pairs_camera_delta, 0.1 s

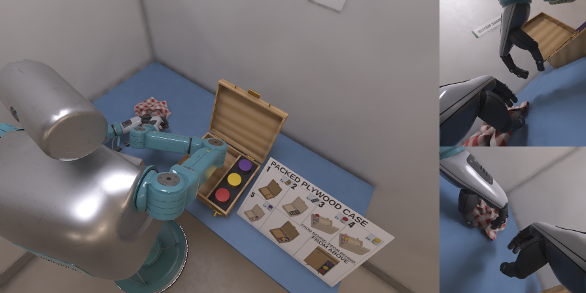R -259 -70 1039, 25 31 92, 2 -95 32, 32, tips 15 23 124, 21 70 126, 5 71 125. L -340 -91 1094, 51 13 85, -64 72 27, 32, tips 15 -24 124, 21 -70 125, 4 -70 125. Base. Camera 922, 6 -54 -84

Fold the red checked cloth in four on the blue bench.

R: position x=+0 y=+0 z=+0 grip=-1 thumb thumb_x=+0 thumb_y=+0 thumb_z=+0 index index_x=+0 index_y=+0 index_z=+0 middle middle_x=+0 middle_y=+1 middle_z=+0 | L: position x=+15 y=-8 z=+10 rotation rx=+0.2 ry=+0.1 rz=-0.1 grip=-1 thumb thumb_x=+0 thumb_y=+0 thumb_z=+0 index index_x=+0 index_y=+1 index_z=+0 middle middle_x=+0 middle_y=+0 middle_z=+0 | base forward=+0 left=+0 turn_left=+0.0
